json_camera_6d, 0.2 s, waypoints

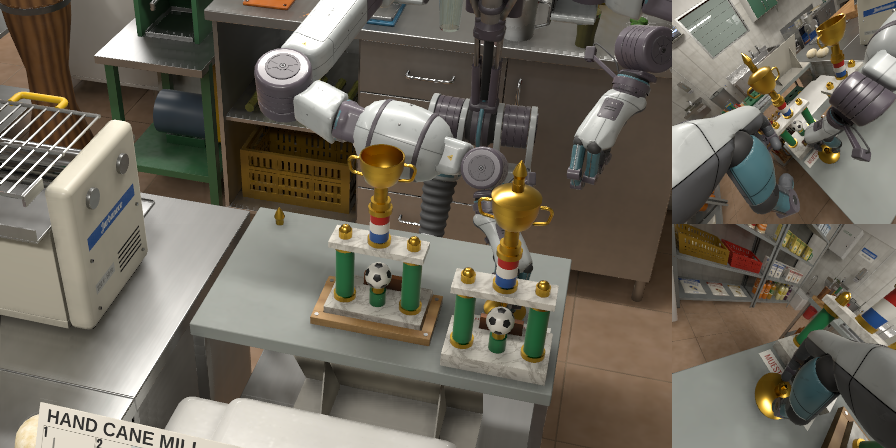R 327 139 1916, -2 81 58, 26 57 -78, 18, tips 21 31 153, 23 85 155, 8 54 93. L 458 -80 1805, 0 81 59, 58 -47 66, 28, tips 24 -24 134, 25 -92 135, 9 -54 93. Base. Camera 1273, 0 -81 -58
{"right": {"position": [0.327, 0.139, 1.916], "rotation": [0.966, -0.137, 0.220, 0.259, 0.565, -0.783], "gripper": 0.018, "thumb": [0.021, 0.031, 0.153], "index": [0.023, 0.085, 0.155], "middle": [0.008, 0.054, 0.093]}, "left": {"position": [0.458, -0.080, 1.805], "rotation": [-0.813, -0.343, 0.471, 0.582, -0.475, 0.660], "gripper": 0.028, "thumb": [0.024, -0.024, 0.134], "index": [0.025, -0.092, 0.135], "middle": [0.009, -0.054, 0.093]}, "base": [0.000, 0.000, 0.000]}

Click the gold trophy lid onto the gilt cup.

{"right": {"position": [0.327, 0.139, 1.916], "rotation": [0.966, -0.137, 0.220, 0.259, 0.565, -0.783], "gripper": 0.012, "thumb": [0.021, 0.037, 0.153], "index": [0.023, 0.081, 0.155], "middle": [0.009, 0.054, 0.094]}, "left": {"position": [0.457, -0.080, 1.805], "rotation": [-0.813, -0.343, 0.470, 0.582, -0.475, 0.660], "gripper": 0.028, "thumb": [0.024, -0.024, 0.134], "index": [0.024, -0.092, 0.135], "middle": [0.009, -0.054, 0.092]}, "base": [0.000, 0.000, 0.000]}
